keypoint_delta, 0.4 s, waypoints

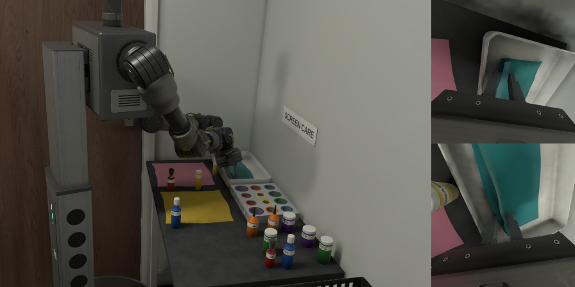R 139 772 1691, 33 94 8, 91 -34 23, 22. L 97 773 1856, 33 94 8, 91 -34 23, 22. Base. Camera 797, 3 34 94, 100 -7 0

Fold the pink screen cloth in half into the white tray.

R498494499 L498494499495501500503498502 B500500501
